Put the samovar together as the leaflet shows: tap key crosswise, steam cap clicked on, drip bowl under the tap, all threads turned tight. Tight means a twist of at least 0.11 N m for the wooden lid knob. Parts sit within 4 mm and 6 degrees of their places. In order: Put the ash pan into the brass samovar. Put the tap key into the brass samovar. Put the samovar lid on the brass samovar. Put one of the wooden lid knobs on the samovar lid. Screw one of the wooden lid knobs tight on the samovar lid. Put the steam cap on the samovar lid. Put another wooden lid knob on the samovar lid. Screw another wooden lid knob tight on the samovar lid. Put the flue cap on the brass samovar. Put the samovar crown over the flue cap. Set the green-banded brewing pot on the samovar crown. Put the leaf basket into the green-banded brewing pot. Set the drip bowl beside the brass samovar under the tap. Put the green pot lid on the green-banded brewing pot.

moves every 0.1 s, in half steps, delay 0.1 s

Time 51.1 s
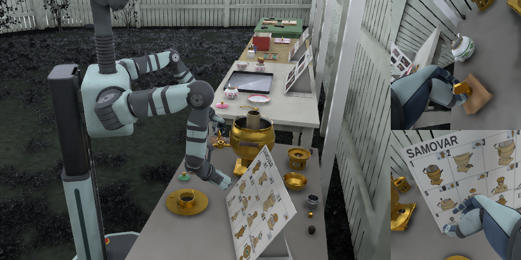C526 R534692536523558578580534451020t512517604i513562605m505537562r492533556e505591499 L535712678501600500406501467015t512480604i513442605m505463562r492466555e471606666

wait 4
L498498501
hold
L497498499
hold
Lt501499500i500501500
Lt501496500i500504500
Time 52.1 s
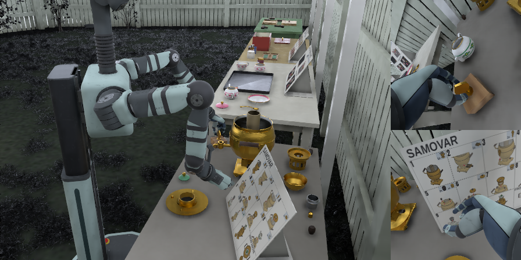C526 R534692536523558578580534451020t512517604i513562605m505537562r492533556e505591499 L535712678501600500406501467015t512480604i513442605m505463562r492466555e471606666

hold
Lt500496500i500504500
Lt500497500i500504500
Lt500497500i500504500
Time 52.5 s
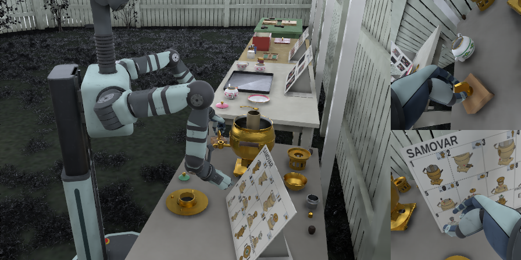C526 R534692536523558578580534451020t512517604i513562605m505537562r492533556e505591499 L535712678501600500406501467009t513476604i513446605m505463562r492466555e471606666

Lt500497500i500504500
Lt499497500i500505500
Lt499497500i500505500
Lt500497500i501505500
